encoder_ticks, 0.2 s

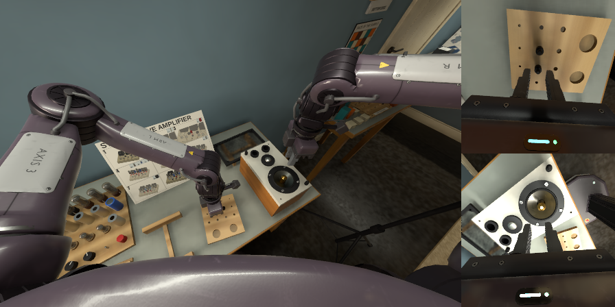R joints 128 45 -122 116 -75 21 66, 433 -200 1092, 0 0 -100, -100 -1 0, 23. L joints 96 17 -126 115 -56 -8 110, 339 62 882, -1 0 -100, -96 -29 1, 26. Torso joints 804. Base. Head 0 52. Camera 131 -1 1508, 61 0 -79, 0 -100 0
3499,2559,664,3372,1191,2291,2804,23,3143,2246,617,3353,1407,1959,3297,26,804,0,0,2048,2048,2639

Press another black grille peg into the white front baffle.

3499,2559,664,3372,1191,2291,2804,23,3119,2240,605,3332,1420,1942,3284,26,804,0,0,2048,2046,2638
